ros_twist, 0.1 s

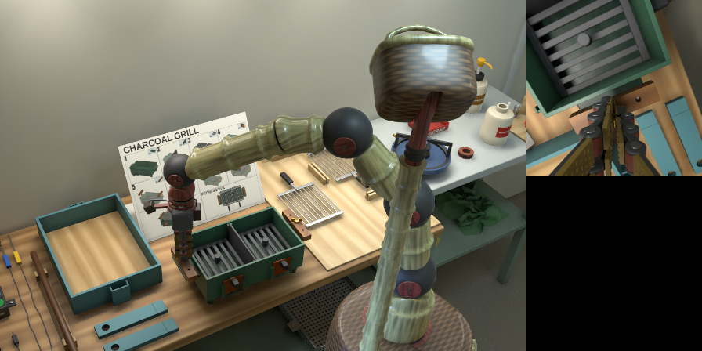R 481 374 983, 0 0 -100, -84 54 0, 2. Base. Camera -554 1023 2216, 59 -52 -62, -63 -77 5

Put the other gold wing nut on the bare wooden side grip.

twist: {linear: {x: 0.000, y: 0.000, z: 0.000}, angular: {x: -0.01, y: 0.00, z: -0.03}}
gripper: {position: 0.000}
cmd_vel: {linear: {x: 0.000, y: 0.000}, angular: {z: 0.00}}
